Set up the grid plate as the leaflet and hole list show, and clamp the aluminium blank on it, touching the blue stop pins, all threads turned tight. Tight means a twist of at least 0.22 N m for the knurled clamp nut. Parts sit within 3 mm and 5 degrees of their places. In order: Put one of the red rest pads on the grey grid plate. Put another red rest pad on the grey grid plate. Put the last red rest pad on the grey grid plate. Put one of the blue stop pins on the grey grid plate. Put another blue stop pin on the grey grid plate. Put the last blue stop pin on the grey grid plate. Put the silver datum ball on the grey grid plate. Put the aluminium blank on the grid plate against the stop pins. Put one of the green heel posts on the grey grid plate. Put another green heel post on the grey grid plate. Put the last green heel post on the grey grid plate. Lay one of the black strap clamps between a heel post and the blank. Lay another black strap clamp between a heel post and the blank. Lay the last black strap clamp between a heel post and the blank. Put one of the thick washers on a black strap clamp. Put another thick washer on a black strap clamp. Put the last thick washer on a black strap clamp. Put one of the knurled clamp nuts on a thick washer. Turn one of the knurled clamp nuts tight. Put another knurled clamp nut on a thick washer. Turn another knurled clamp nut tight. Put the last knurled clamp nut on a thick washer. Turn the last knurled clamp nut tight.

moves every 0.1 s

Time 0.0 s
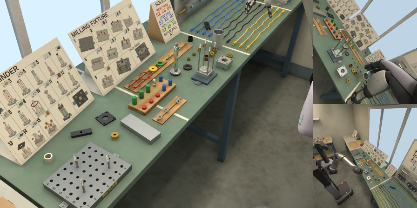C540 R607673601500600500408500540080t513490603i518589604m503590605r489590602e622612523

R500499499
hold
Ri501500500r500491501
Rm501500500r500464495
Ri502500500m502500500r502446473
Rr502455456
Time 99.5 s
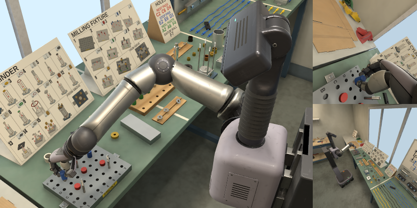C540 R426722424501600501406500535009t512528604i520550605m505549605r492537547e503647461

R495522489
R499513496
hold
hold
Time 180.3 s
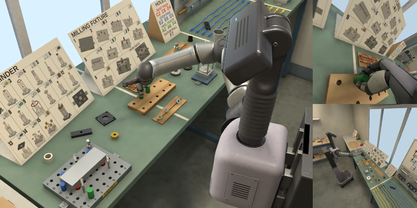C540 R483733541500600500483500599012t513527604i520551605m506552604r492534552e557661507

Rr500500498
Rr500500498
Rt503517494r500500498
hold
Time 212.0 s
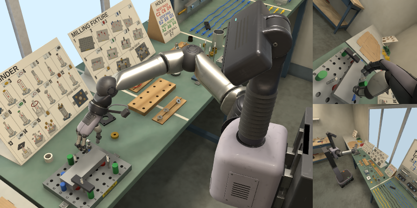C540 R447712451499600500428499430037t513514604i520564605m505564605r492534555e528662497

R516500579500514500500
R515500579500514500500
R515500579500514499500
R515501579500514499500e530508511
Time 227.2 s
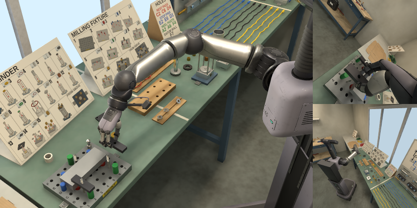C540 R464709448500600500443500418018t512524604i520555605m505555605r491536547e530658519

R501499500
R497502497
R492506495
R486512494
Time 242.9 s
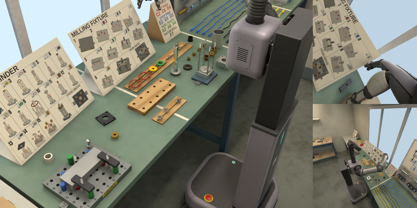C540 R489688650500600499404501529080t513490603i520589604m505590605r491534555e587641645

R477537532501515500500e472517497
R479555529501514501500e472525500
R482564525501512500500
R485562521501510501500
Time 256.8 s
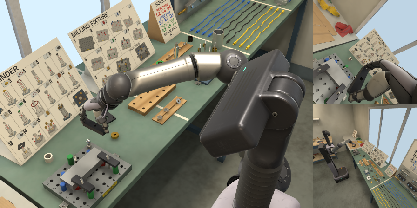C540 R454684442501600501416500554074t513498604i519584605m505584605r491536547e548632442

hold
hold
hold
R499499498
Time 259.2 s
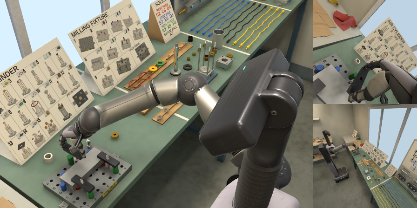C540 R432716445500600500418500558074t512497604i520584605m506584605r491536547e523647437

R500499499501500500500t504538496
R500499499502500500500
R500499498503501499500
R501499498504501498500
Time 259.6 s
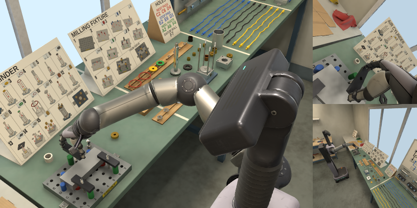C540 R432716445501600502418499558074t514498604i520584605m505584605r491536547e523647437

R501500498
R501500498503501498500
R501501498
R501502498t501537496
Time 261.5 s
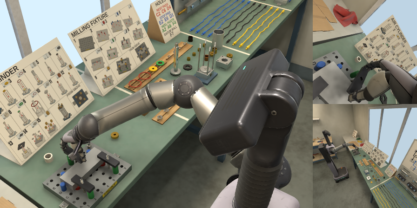C540 R432720445503600505419499559074t513498604i520584605m505584605r491536547e520648435

R501511499
R501510499
R501507499
R500505499t500528500i499484502m500486500
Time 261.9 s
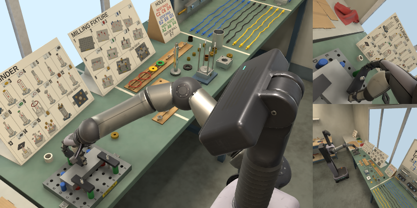C540 R432724445503600505419499559074t513498604i520584605m505584605r491536547e519649435

Rt500510501i500495501m500495500
Rt500499500i500501500m500501500
Rt500499500i500503500m500502500
Rt500498500i500503500m500504500
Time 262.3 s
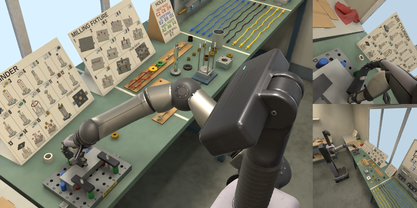C540 R432725445503600505419499559078t513495604i520586605m506586605r491536547e519650435

Rt500497500i500503499m500504500
Rt500495499r500499504
hold
Rr500499504
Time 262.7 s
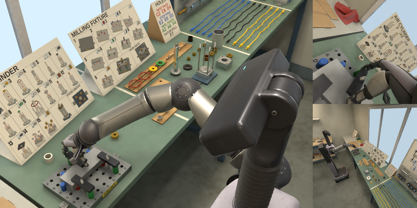C540 R432725445503600505419499559080t513491603i520586605m506589605r491535550e519650435

Rr500499505
Ri500504499
Ri500505498
Ri500504499r500500502
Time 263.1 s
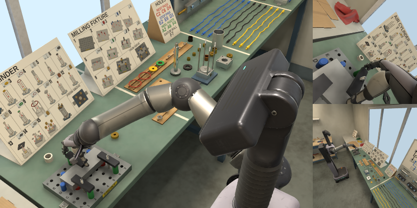C540 R432725445503600505419499559080t513490603i520589604m506589605r491534554e519650435

Ri500501500
hold
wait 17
R501496499
R501491499e504499503
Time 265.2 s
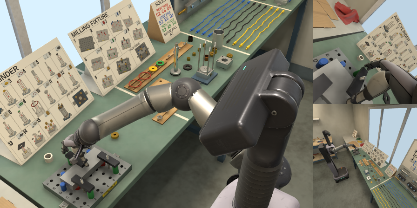C540 R432725445503600505419499559080t513490603i520590604m506589605r491534556e519650435

R501484499
R500480498
R500480498
R500483498
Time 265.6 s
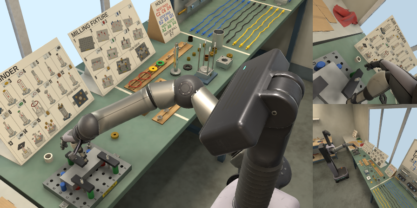C540 R432719445503600505419499559080t513490603i520590604m506589605r491534556e521648436

R500489499
hold
hold
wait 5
Ri498500500m499489500
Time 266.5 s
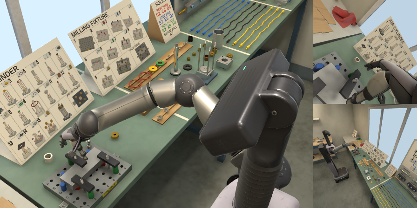C540 R432717445503600505419499559080t513490603i520590604m506589605r491534556e521647436

Ri496500500m498467492
Ri494499500m499452473
Ri495499500m501460461
Rm501479465
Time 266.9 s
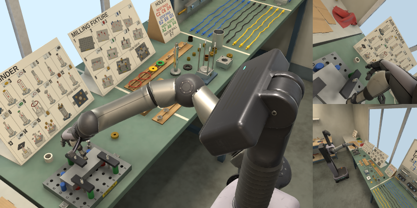C540 R432717445503600505419499559062t513490603i514589604m505539575r491534556e521647436

Rm501494481
hold
hold
R505498503498500501500t500508501i499494502m500500499
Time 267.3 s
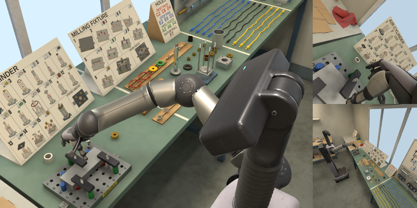C540 R432717445503600505419499559060t513490603i513589604m505537563r491534556e521647436

R511498508497500502500t500513497i499489496
R523497519496500503500t500516491i500488495
R535496530496499502500t500513487i500488488
R545495539t500510490i500490489e548498528
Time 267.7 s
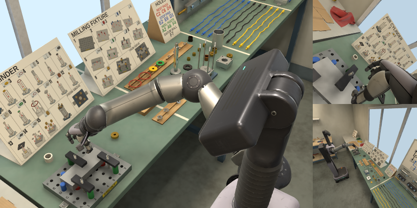C540 R438716451501600501419500559036t513506596i513574599m505537562r491534556e528646440

R552496545t501510494i501490492
R555498547i501494498
R556500548t500505499i501494498m500500499r500500499
R556504548500500500500i500497500m500499500r501500500e554510518
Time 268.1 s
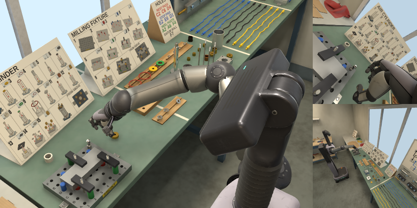C540 R455716467500600500419500558022t514516591i514564592m505537562r491534556e545646449

R555507548t500503499i501495498m500500499r500500499e553514515
R555510548t501510497i502489496m500500498r500500498e549519513
R554513547t500499500i500498500m500500501r499500500
R554515547t501505499i501494499m500500499r500500499
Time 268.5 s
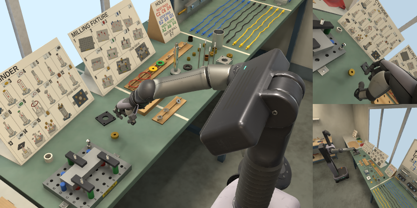C540 R473719484500600500419500558012t514522589i515556589m505537561r491534554e562651454

R554517547t500496501i499506502m500500501r500500501
R554518547
R553519546501499500500m500500501r500500501
R548520542
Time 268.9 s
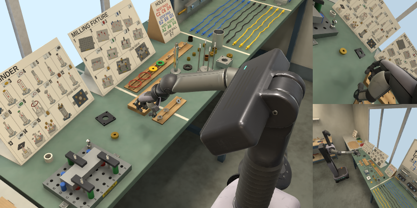C540 R491725500500600500418500558017t514518590i514561591m505537562r491534555e574658455

R541519536
R529517525
R517513515
R508508507
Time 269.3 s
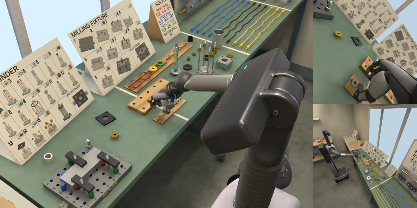C540 R502731510500600500418500557018t514518590i514561591m505537562r491534555e578663455

hold
hold
hold
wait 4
R499502499
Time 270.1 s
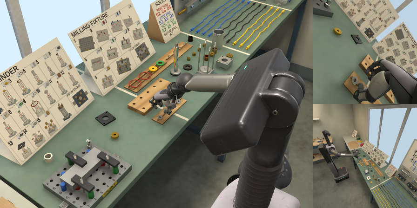C540 R503732511500600500418500557018t514518590i514561591m505537562r491534555e578663456

R499505499
R498511500
R498516500
R498518500
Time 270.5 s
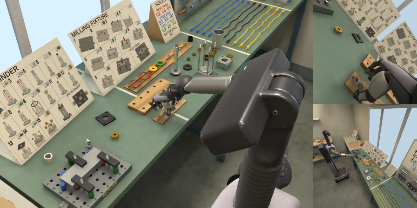C540 R503735511500600500418500557018t514518590i514561591m505537562r491534555e577664456

R499518500
R500513499
R500508499
hold
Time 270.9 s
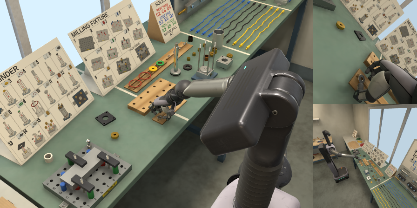C540 R502741511500600500418500557018t514518590i514561591m505537562r491534555e575665456

hold
hold
Rt500504500i500496500
Ri501490501
Ri500496500
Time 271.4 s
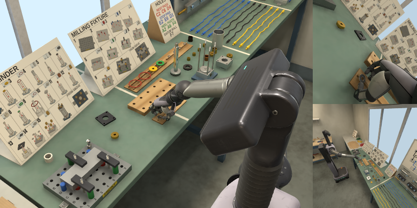C540 R502741511500600500418500557014t514520590i514558591m505537562r491534555e575665456

Rt501503500i501495500
Ri500497500
hold
Rt500502500i500498500
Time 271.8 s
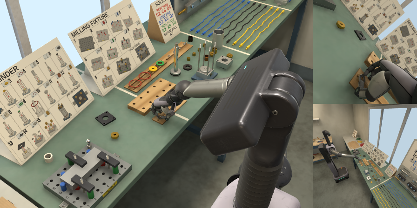C540 R502741511500600500418500557009t515523590i515553592m505537562r491534555e575665456

Rt500504500
Rt500501500i501498499
Rt500502499i501495498m500500498r500500498
Rm500500497
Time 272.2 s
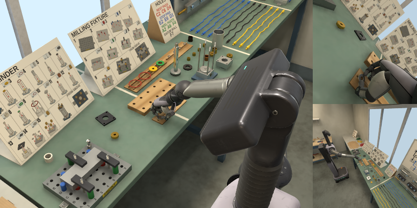C540 R502741511500600500418500557008t515524591i515552592m505537562r491534555e575665456

Rt500504498r500500497
Rm500500497
Rm500500497r500500498
Rr500500498
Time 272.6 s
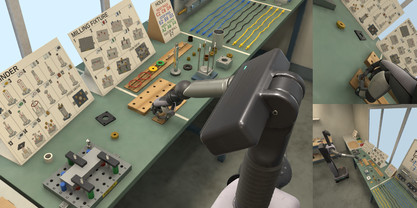C540 R502741511500600500418500557008t515524591i515552592m505537557r491534551e575665456

hold
Rm500500498r500500498
R499498498
R498495496e503502500
R492489488i501495498m500501498r500501499
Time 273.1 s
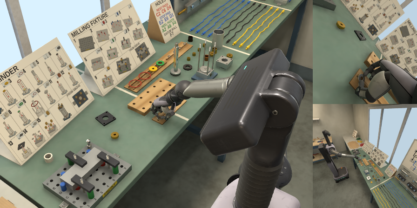C540 R502741511500600500418500557008t515524591i515552592m505537555r491534550e575665456

R485481476
R475476463
R467474451
R462475443499500500500e491480498
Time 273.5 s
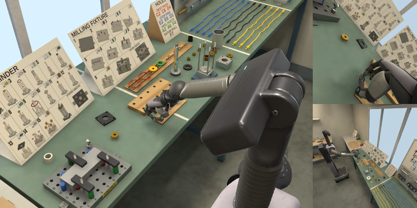C540 R495734501500600500418500557008t515524591i515552592m505538554r491535549e575661456

R459477439e486480498
R458479437e480481498
R457480437e473480497
R457482436e468480496
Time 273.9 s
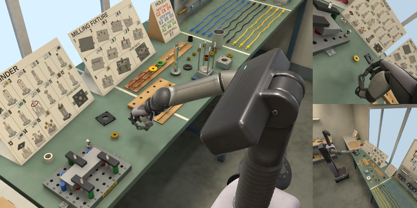C540 R482727481500600500418500557008t515524591i515552592m505538554r491535549e569654455

R457482436e463480494
R457484436e459481492
R457486435e454483489
R456488435e451484486
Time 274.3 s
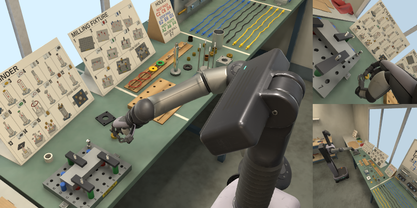C540 R468722460500600500418500557008t515524591i515552592m505538554r491535549e556647452

R456490435e448486482
R456491435e446489478
R456492434e446492475
R459494438e449495473
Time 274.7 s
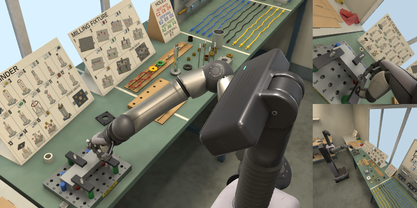C540 R453719438500600500418500557008t515524591i515552592m505538554r491535549e539643445

R463498444e454498473
R471502455e463502477
R481505470
R490505483
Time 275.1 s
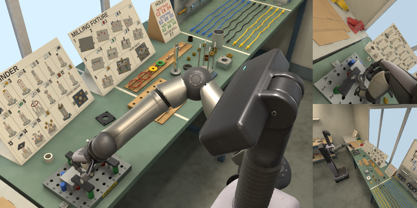C540 R443719422500600500418500557008t515524591i515552592m505538554r491535549e525643437

hold
hold
hold
hold
hold
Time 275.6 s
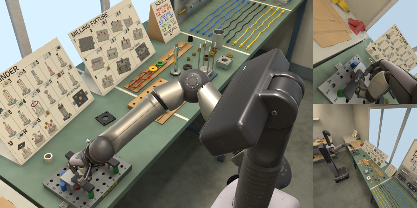C540 R442720421500600500418500557008t515524591i515552592m505538554r491535549e524643436

Rt501504498i500495498r500501499
hold
hold
hold
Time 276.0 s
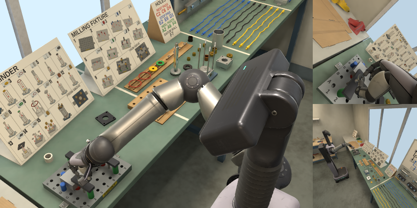C540 R442720421500600500418500557008t515524591i515552592m505538554r491536548e524643436

R500500500
hold
R500501501
R501501501
R501502501
